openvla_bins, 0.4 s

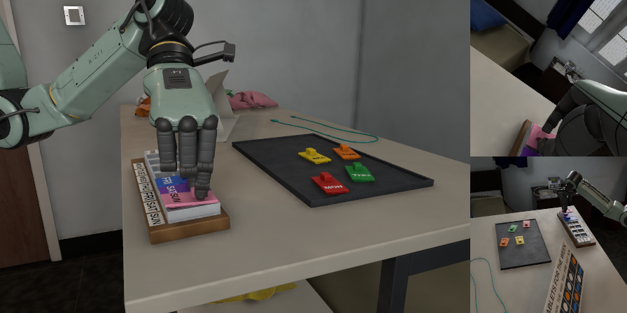R -52 38 467, 2 96 29, 26 27 -93, 2, tips 19 40 148, 22 68 150, 8 54 76, -14 51 68. Base. Camera 230, -3 -96 -29

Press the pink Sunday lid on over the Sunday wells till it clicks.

128 138 131 128 128 128 0 128 128 128 128 128 128 128 128 128 128 128 128 128 128 128
